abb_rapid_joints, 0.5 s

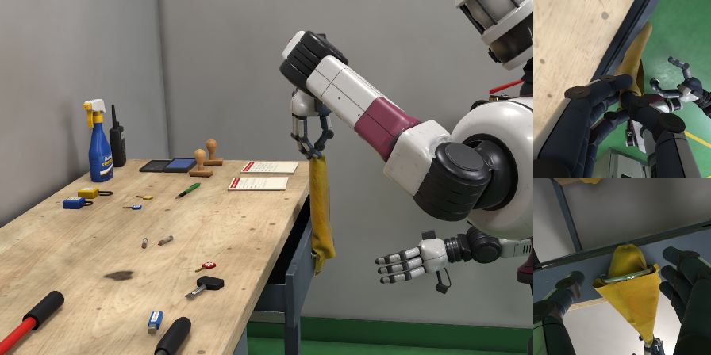R joints 33 42 126 110 -165 -11 -57, 570 -41 754, 64 73 -25, -71 68 17, 91, tips 0 -55 145, 23 54 147, 0 54 147, -23 54 147. L joints 136 10 59 61 -52 -85 113, 677 90 1037, 0 0 -100, -29 -96 0, 0, tips 0 7 145, 23 2 144, 0 -8 150, -23 6 144. Torso joints 135. Camera -675 1112 1451, 80 -53 -27, -56 -83 -4
T_ROB_R: MoveAbsJ [32.6,41.6,125.9,109.9,-164.7,-11.0,-56.7], vmax, fine, tool0;
T_ROB_R: g_MoveTo 90.5;
T_ROB_R: Set_thumb [0.0,-54.6,145.1];
T_ROB_R: Set_index [23.0,53.6,146.6];
T_ROB_R: Set_middle [0.0,53.6,146.6];
T_ROB_R: Set_ring [-23.0,53.6,146.6];
T_ROB_L: MoveAbsJ [136.0,10.4,58.6,60.9,-51.5,-85.5,113.2], vmax, fine, tool0;
T_ROB_L: g_MoveTo 0.0;
T_ROB_L: Set_thumb [0.0,7.1,145.3];
T_ROB_L: Set_index [23.0,1.9,144.1];
T_ROB_L: Set_middle [0.0,-8.4,149.6];
T_ROB_L: Set_ring [-23.0,6.0,143.7];
Set_torso [134.7];

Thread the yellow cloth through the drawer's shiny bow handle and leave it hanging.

T_ROB_R: MoveAbsJ [33.3,25.5,128.9,93.9,-165.2,-0.5,-74.6], vmax, fine, tool0;
T_ROB_R: g_MoveTo 92.0;
T_ROB_R: Set_thumb [0.0,-55.7,145.0];
T_ROB_R: Set_index [23.0,54.2,146.5];
T_ROB_R: Set_middle [0.0,54.2,146.5];
T_ROB_R: Set_ring [-23.0,54.2,146.5];
T_ROB_L: MoveAbsJ [136.0,10.4,58.6,61.0,-51.5,-85.4,113.3], vmax, fine, tool0;
T_ROB_L: g_MoveTo 0.4;
T_ROB_L: Set_thumb [0.0,-5.9,139.0];
T_ROB_L: Set_index [23.0,1.6,143.8];
T_ROB_L: Set_middle [0.0,6.9,143.3];
T_ROB_L: Set_ring [-23.0,5.8,143.7];
